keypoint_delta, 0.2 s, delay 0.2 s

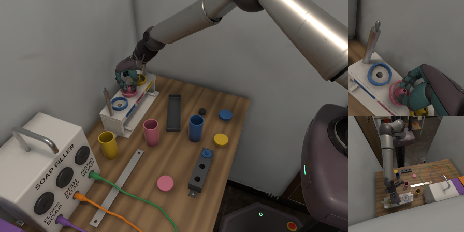R -174 604 717, 0 100 0, -98 0 22, 15, tips 15 30 124, 24 58 125, 6 60 126, -10 43 56, -22 42 51. Base. Camera 735, 0 73 68, 100 0 0

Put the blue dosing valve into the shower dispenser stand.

R529464477521499495477499505t500491500i500514500m500513500r500498506l500498505 B500500500
